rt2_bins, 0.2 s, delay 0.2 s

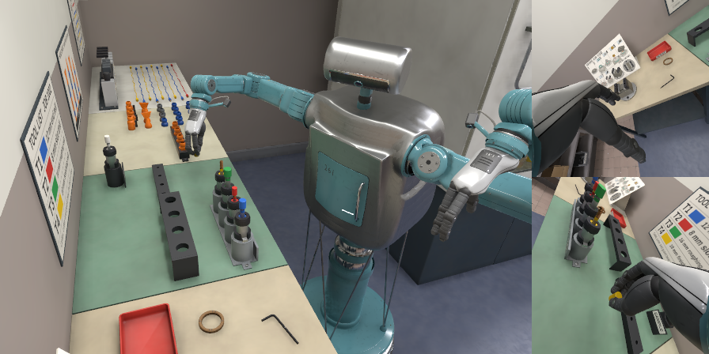R 401 -424 982, 0 0 -100, 85 53 0, 8, tips 15 35 124, 24 56 125, 6 59 125. L 339 411 1181, 0 0 -100, -100 0 0, 96, tips 15 12 123, 21 -106 124, 4 -106 125. Base. Camera 980 618 1604, -56 -65 -52, -77 63 4

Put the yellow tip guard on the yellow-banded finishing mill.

0 131 160 148 129 128 131 255 128 128 128 128 128 128 128 128 128 128 128 128 128 128 128 0 128 128 128 128 128 128 128 128 128 128 128 128
